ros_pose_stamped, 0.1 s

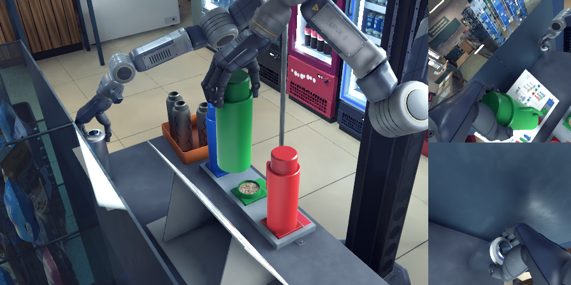R 690 -457 143, 0 0 -100, 93 -37 0, 51, tips 15 15 124, 21 81 125, 4 80 125, -12 75 122, -28 77 109. L 535 20 425, 0 0 -100, -91 40 0, 69, tips 15 -4 125, 21 -88 125, 5 -88 125, -13 -83 122, -28 -84 109. Base. Camera 1020 658 844, -46 -69 -55, -81 59 -6
right_pose: {position: {x: 0.6903, y: -0.4572, z: 0.1427}, orientation: {x: 0.827, y: 0.562, z: 0.001, w: 0.000}}
right_gripper: {position: 0.0508}
right_thumb: {thumb_x: 0.0151, thumb_y: 0.0145, thumb_z: 0.1244}
right_index: {index_x: 0.0211, index_y: 0.0809, index_z: 0.1253}
right_middle: {middle_x: 0.0037, middle_y: 0.0798, middle_z: 0.1252}
right_ring: {ring_x: -0.0121, ring_y: 0.0752, ring_z: 0.1220}
right_little: {little_x: -0.0276, little_y: 0.0768, little_z: 0.1093}
left_pose: {position: {x: 0.5347, y: 0.0200, z: 0.4249}, orientation: {x: 0.546, y: -0.838, z: 0.001, w: 0.003}}
left_gripper: {position: 0.0686}
left_thumb: {thumb_x: 0.0153, thumb_y: -0.0044, thumb_z: 0.1247}
left_index: {index_x: 0.0213, index_y: -0.0883, index_z: 0.1252}
left_middle: {middle_x: 0.0045, middle_y: -0.0876, middle_z: 0.1252}
left_ring: {ring_x: -0.0126, ring_y: -0.0827, ring_z: 0.1216}
left_little: {little_x: -0.0277, little_y: -0.0841, little_z: 0.1091}
base: {forward: 0.0000, left: 0.0000, turn_left: 0.000}

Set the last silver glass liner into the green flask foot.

right_pose: {position: {x: 0.6899, y: -0.4568, z: 0.1531}, orientation: {x: 0.819, y: 0.574, z: 0.001, w: -0.001}}
right_gripper: {position: 0.0360}
right_thumb: {thumb_x: 0.0161, thumb_y: 0.0348, thumb_z: 0.1211}
right_index: {index_x: 0.0203, index_y: 0.0697, index_z: 0.1240}
right_middle: {middle_x: 0.0044, middle_y: 0.0720, middle_z: 0.1234}
right_ring: {ring_x: -0.0121, ring_y: 0.0744, ring_z: 0.1220}
right_little: {little_x: -0.0275, little_y: 0.0759, little_z: 0.1093}
left_pose: {position: {x: 0.5354, y: 0.0198, z: 0.4252}, orientation: {x: 0.546, y: -0.838, z: 0.001, w: 0.003}}
left_gripper: {position: 0.0535}
left_thumb: {thumb_x: 0.0157, thumb_y: -0.0283, thumb_z: 0.1228}
left_index: {index_x: 0.0196, index_y: -0.0736, index_z: 0.1245}
left_middle: {middle_x: 0.0055, middle_y: -0.0790, middle_z: 0.1245}
left_ring: {ring_x: -0.0126, ring_y: -0.0833, ring_z: 0.1216}
left_little: {little_x: -0.0279, little_y: -0.0840, little_z: 0.1093}
base: {forward: 0.0002, left: 0.0000, turn_left: 0.000}
